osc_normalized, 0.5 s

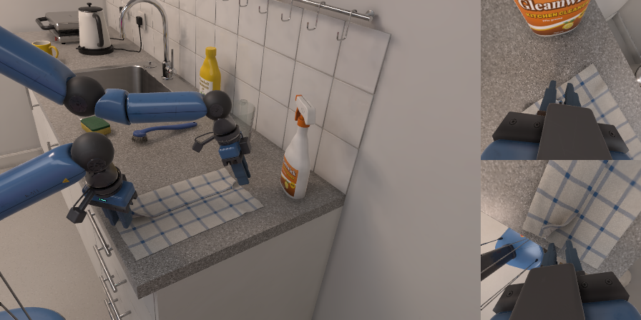R 524 123 40, 1 26 -96, 100 -5 0, 21. L 768 367 41, 37 3 -93, 4 -100 -1, 20. Camera 878 -470 631, -12 84 -53, 98 19 7

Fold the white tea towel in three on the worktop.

[0.086, -0.068, 0.093, 0.003, -0.001, -0.518, 0.56, 0.056, -0.084, 0.095, 0.006, -0.099, 0.016, 0.56]
